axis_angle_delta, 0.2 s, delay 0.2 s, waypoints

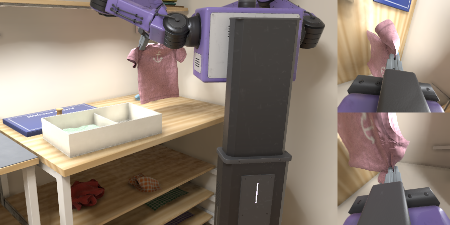R 657 156 331, 66 47 -59, 48 34 80, 3. L 532 340 332, 42 31 -85, 69 50 52, 3. Base. Camera -1089 424 455, 95 -13 -27, -13 -99 1

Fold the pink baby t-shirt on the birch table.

right position: 0.8 0.5 0.0; rotation: 0.23 -0.59 0.78 2.6; gripper: 0.1
left position: 0.0 0.0 0.0; rotation: 0.36 -0.24 0.90 1.4; gripper: 0.2
base: 0.0 0.0 0.0
